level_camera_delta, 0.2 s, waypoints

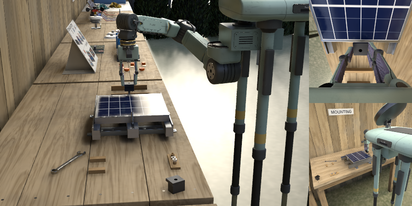R -112 461 1754, 0 100 0, -99 0 -10, 39. Base. Camera 599, 0 31 95, 100 1 0

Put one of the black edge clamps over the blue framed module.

R501519500500498500461 B500500500
